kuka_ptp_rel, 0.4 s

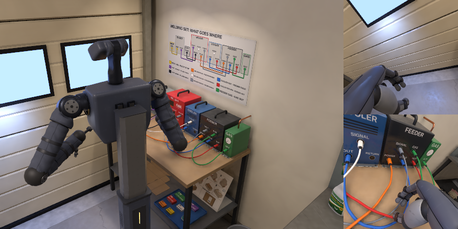R joints -29 14 20 120 -17 -96 112, 236 -485 917, 21 -10 -97, -51 -86 -2, 18, tips 15 31 125, 24 63 126, 6 63 125, -9 40 66, -21 39 59. L joints -26 40 -37 143 -29 -83 85, 290 200 987, 16 -11 -98, -87 -49 -9, 23, tips 15 -28 124, 23 -66 125, 6 -66 125, -10 -40 66, -21 -39 59. Torso joints 885. Base. Camera -1168 475 1938, 75 -50 -44, -54 -84 3

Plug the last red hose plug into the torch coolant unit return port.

R: PTP_REL {A1 -1.94, A2 -0.04, A3 -1.91, A4 1.18, A5 -1.68, A6 1.74, A7 -0.13}
L: GRIP(23.8)
